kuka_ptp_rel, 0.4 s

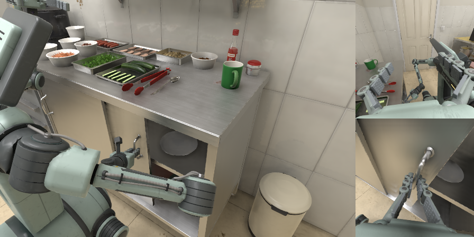R joints 57 50 -110 135 -24 -69 -86, 462 -60 628, 83 34 -45, 38 -92 0, 10. L joints 71 37 -2 111 -48 80 5, 351 111 1209, -13 -99 -7, -98 12 17, 116. Torso joints 206. Camera -22 -610 1273, 70 46 -55, 55 -83 1

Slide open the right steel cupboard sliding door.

R: PTP_REL {A1 0.02, A2 -11.35, A3 1.92, A4 -3.96, A5 4.38, A6 -3.21, A7 -3.29}
R: GRIP(0.8)
L: PTP_REL {A1 0.19, A2 -0.02, A3 -0.08, A4 -0.10, A5 -0.01, A6 0.00, A7 0.06}
SET_torso({t1 -0.8})
